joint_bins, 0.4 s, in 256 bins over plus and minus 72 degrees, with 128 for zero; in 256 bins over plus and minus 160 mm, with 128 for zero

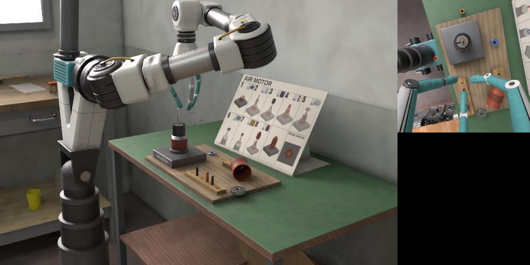R joints 116 43 -85 122 -67 98 -54, 350 -91 1052, 0 0 -100, 71 -71 0, 28, tips 0 -20 199, 18 10 200, -18 10 200. Torso joints 286. Camera -433 -1378 1424, 52 80 -30, 84 -54 0

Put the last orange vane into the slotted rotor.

116 155 126 143 115 126 80 40 128 128 128 128 128 128 128 128 128 127
